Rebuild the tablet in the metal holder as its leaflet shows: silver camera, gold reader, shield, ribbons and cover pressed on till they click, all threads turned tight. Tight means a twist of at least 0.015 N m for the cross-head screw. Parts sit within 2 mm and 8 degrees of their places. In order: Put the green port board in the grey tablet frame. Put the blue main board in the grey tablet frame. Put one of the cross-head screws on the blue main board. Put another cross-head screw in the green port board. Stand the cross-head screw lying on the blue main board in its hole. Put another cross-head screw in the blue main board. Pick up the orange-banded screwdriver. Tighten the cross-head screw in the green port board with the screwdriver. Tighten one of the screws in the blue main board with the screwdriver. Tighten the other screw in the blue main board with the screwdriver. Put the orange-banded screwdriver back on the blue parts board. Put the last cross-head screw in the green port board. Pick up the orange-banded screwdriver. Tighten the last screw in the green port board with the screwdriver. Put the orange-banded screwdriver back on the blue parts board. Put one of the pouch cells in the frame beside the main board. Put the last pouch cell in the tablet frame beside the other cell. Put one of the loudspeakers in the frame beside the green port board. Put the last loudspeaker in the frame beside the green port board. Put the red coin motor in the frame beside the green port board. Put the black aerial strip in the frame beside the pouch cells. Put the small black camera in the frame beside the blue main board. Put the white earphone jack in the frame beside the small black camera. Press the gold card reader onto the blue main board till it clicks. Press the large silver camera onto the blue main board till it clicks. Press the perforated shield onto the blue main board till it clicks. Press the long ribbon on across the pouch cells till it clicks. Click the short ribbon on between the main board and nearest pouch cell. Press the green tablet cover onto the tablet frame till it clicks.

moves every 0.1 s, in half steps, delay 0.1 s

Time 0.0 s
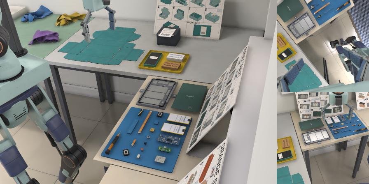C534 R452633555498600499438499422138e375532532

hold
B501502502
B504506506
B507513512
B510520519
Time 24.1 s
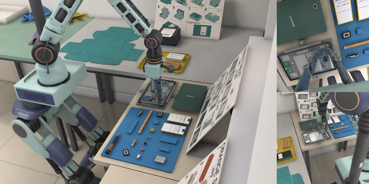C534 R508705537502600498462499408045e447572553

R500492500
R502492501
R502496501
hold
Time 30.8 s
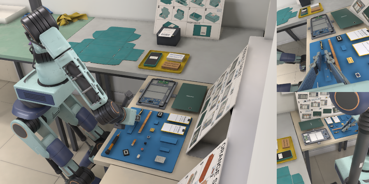C534 R482704500528567569593500463013e417590483

hold
hold
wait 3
R500500500500500500504
hold
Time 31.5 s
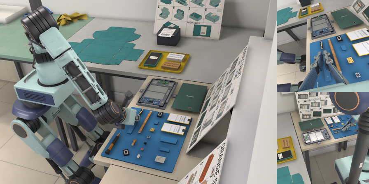C534 R482704500528567569593500463007e417590483

R500500500500500500504
hold
R500500500500500500497
hold
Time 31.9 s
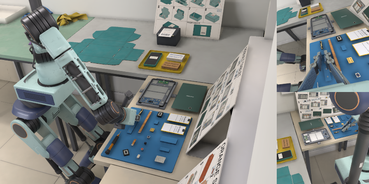C534 R482704500528567569593500463009e417590483

hold
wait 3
R500500500500500500505
hold
hold
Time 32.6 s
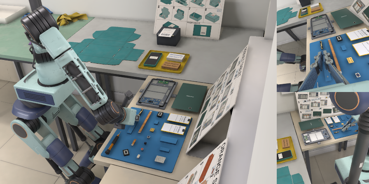C534 R482704500528567569593500463010e417590483

hold
R500500500500500500497
hold
hold
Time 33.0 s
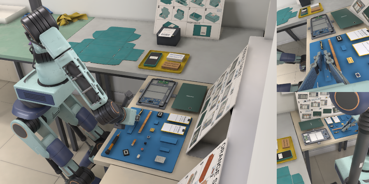C534 R482704500528567569593500463005e417590483

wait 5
R500502500
R500506500
R500508500
R500506500
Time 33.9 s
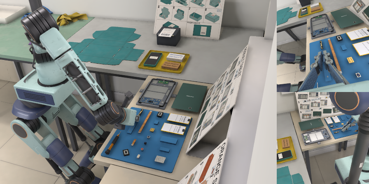C534 R482705500528567569593500463005e417590483

hold
hold
hold
hold
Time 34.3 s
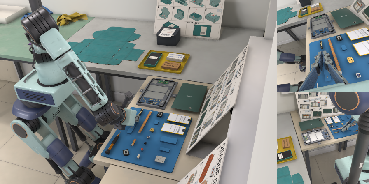C534 R482705500528567569593500463003e417590483

hold
hold
hold
R500502500
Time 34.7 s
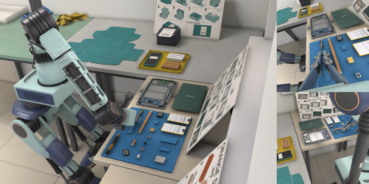C534 R482705500528567569593500463003e417590483

hold
hold
R500500500
hold
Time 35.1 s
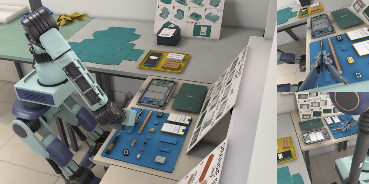C534 R482705500528567569593500463003e417590483

R502498501
R502496501
R500494500
R500492500
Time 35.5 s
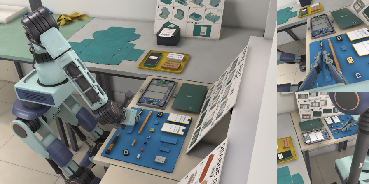C534 R482704500528567569593500463005e417590484

R500494500
hold
hold
hold
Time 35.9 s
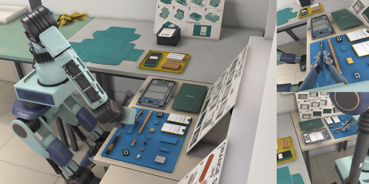C534 R482703500528567569593500463005e417589484

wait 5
R499492497
R496484494
R493490483
R491502473
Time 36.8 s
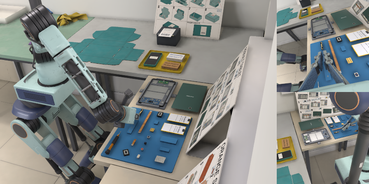C534 R482701499528567569593500463005e416588484

R492512476
R494516488
hold
hold
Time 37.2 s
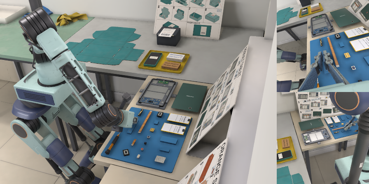C534 R480703495528567569593500463005e416591482

R500500500
hold
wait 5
R500502500497502501500
R500504500495502502500
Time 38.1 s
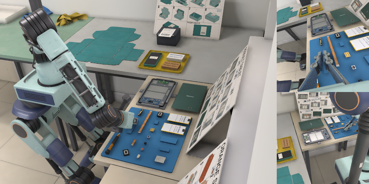C534 R480704495528568568593500462005e416590482

R500504500
hold
hold
hold
hold
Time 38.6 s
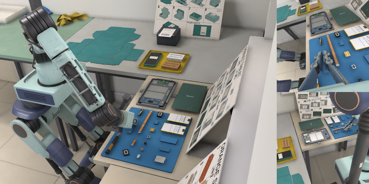C534 R480704495528569567593500462005e416590483

hold
hold
hold
hold
R500500500500500500505
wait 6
R500500500500500500503
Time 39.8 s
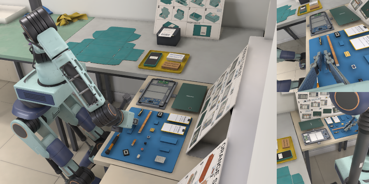C534 R480704495528569567593500462010e416590483

R500500500500500500503
R500500500500500500497
hold
hold
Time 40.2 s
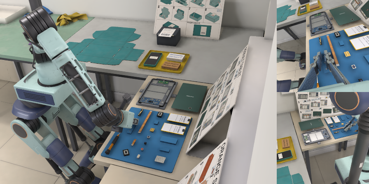C534 R480704495528569567593500462005e416590483

hold
hold
R500500500500500500506
hold
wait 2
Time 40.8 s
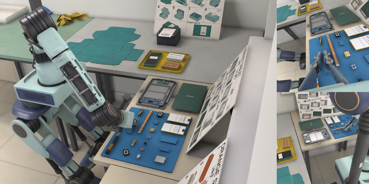C534 R480704495528569567593500462011e416590483

R500500500500500500497
hold
hold
hold
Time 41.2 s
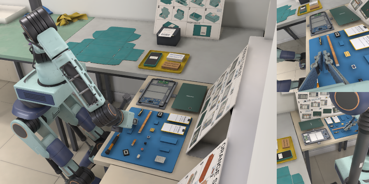C534 R480704495528569567593500462005e416590483

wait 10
R500502500
R500504500
R500506500
hold
hold
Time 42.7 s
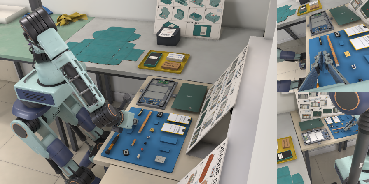C534 R480705495528569567593500462003e416590483

R500504500
hold
hold
hold
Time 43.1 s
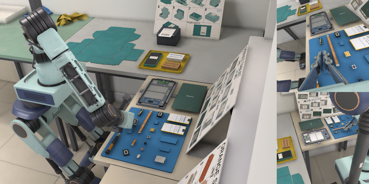C534 R480705495528569567593500462003e416590483

hold
R500502500
hold
hold
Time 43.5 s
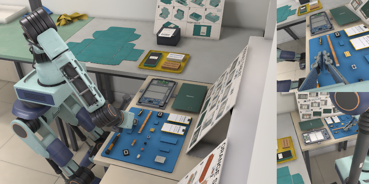C534 R480705495528569567593500462003e416590483

R500500500
hold
R500498500
R500496500
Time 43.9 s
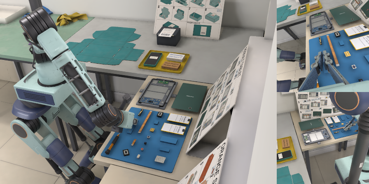C534 R480705495528569567593500462003e416590483

R500492500
R500492500
hold
hold
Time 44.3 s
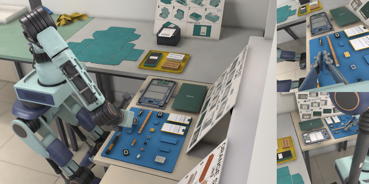C534 R480703495528569567593500462005e415589484

hold
hold
hold
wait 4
R501500503487500505500
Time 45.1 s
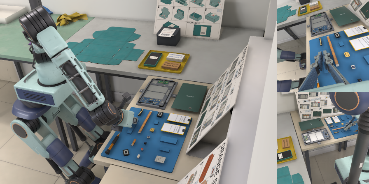C534 R480703495528569567593500462005e415589483

R502502505478500509500
R502500505484498506500
hold
hold
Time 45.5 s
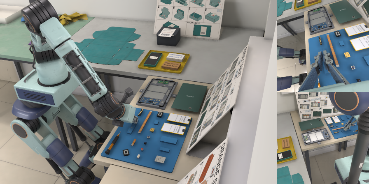C534 R481703496524577559593499463005e417584489

hold
hold
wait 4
R500502500503496499500
R499504502504494500500
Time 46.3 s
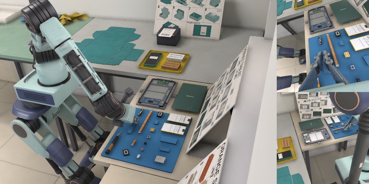C534 R481703496524576560593499464005e417585488

R499504502503496499500
hold
hold
hold
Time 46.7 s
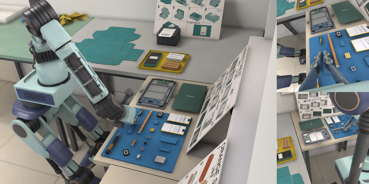C534 R481704496523575562594499465005e418586487

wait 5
R500500500500506500500
R500500500499512502500
hold
hold
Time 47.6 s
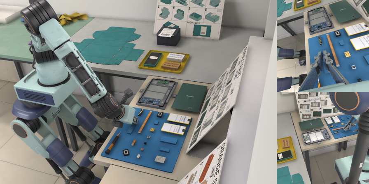C534 R481704496526576560592500461005e417585488

hold
hold
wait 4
R500498500500508500500
R500498500500514500500
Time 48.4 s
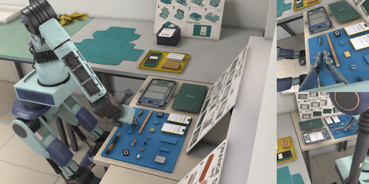C534 R481704496527576559591500458005e416584488

hold
hold
hold
hold
hold
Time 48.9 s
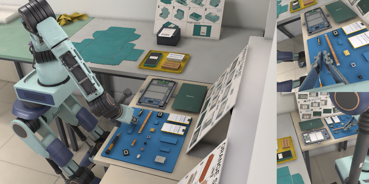C534 R481704496529576558589500455005e415583488

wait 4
R500500500500504500500
R500500500500508500500
hold
R500500500
hold
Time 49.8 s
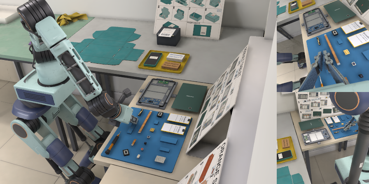C534 R481704496531576557588500452005e414583489

hold
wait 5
R500500500498508499500
R500500500497514501500e497486512
R499500502
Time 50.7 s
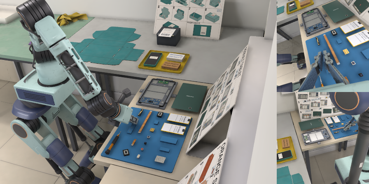C534 R480704496534576555585499447005e414581490

hold
hold
hold
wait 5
R500500500499506502500
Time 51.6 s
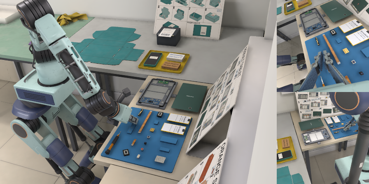C534 R481704496535577554585499447005e414581490

R500500500497510501500
hold
hold
hold
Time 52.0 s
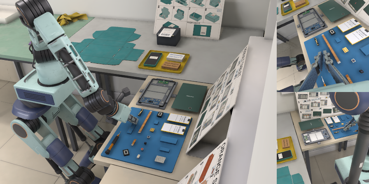C534 R481704496537577552582499443005e413580491

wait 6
R500502500
hold
R500504500
R500506500
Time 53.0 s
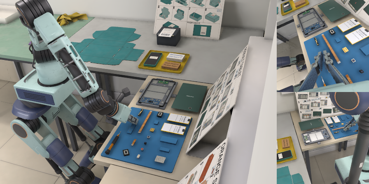C534 R481704496537577552582499443005e413580491

R500506500
R500506500
R500506500499502502500
hold
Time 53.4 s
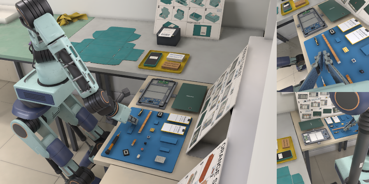C534 R481704496537577552582499443004e413580491

hold
R500504500
hold
hold
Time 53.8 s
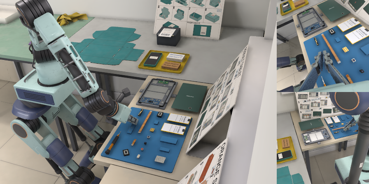C534 R481704496537577552582499442003e413580491

hold
hold
R500502500
hold
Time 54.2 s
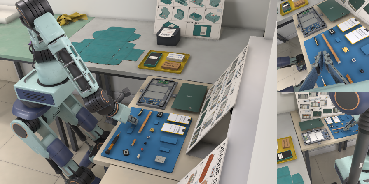C534 R481704496537577552582499442003e413580491

R500500500
hold
R500496500
R500494500
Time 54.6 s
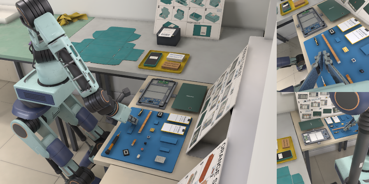C534 R481704496537578551582500442002e413580491

R500492500
hold
hold
hold
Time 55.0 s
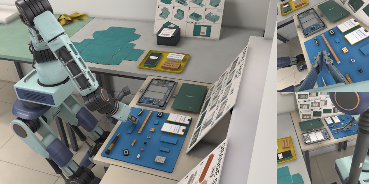C534 R481703496537578551582500442005e413579492

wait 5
R498502499
R498504499
hold
hold
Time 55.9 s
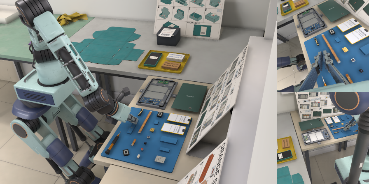C534 R480704496537578551582500442005e413579492

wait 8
R500504500
R500506500
R500506500
R500506500
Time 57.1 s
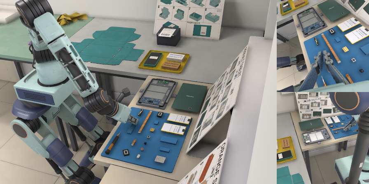C534 R480704496537578551582500442005e413580491

hold
hold
hold
hold
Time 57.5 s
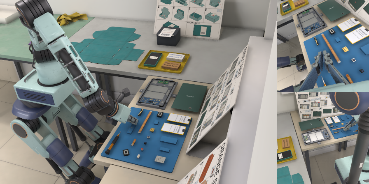C534 R480704496537577551582499442003e413580491

hold
hold
hold
R500502500
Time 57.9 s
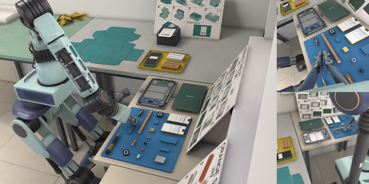C534 R480704496537577552582499442003e413580491

hold
hold
hold
R498500499
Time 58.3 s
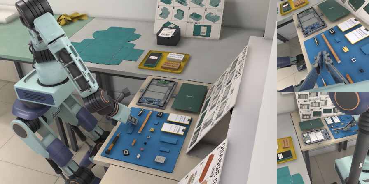C534 R480704496537577551582499442003e413580491

R498498499
R500496500
R499494502
R500492500
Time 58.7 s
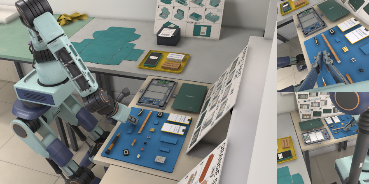C534 R480704496537578551582500442005e413579492

R500494500
hold
hold
hold
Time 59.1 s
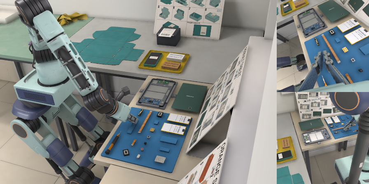C534 R480703496537578551582499442005e413579492

hold
hold
hold
hold
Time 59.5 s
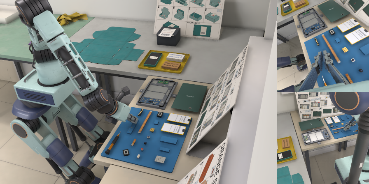C534 R480703496537578551582500442005e413579492

hold
hold
hold
hold
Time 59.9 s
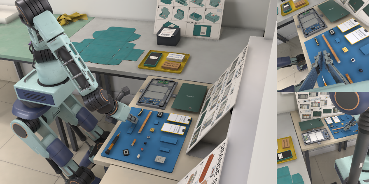C534 R480703496537578551582500442005e413579492

hold
hold
hold
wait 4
R502500501500476500500
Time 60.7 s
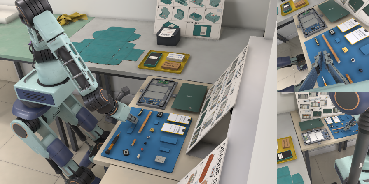C534 R480703496537578551582500442005e413579492

R503500499500454500500
R504502497500446500500
R500502500502446501500
R500500500502446501500
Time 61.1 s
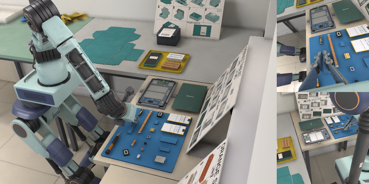C534 R481703496515577562597500477005e421586488

R501500498500446500500
R502500501500446500500
R504502502500446500500
R502502501500446500500
